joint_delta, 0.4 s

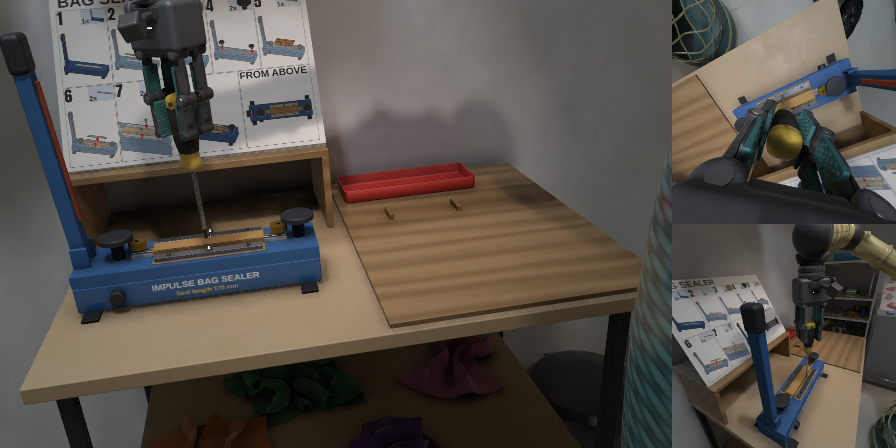R joints 125 21 63 88 -57 -80 -45, 778 -2 252, 0 -1 -100, 98 19 0, 31. Torso joints 534. Base. Camera 80 422 435, 66 -64 -40, -72 -69 -7

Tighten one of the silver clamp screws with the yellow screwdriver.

R453521571505445455033469 B500500500
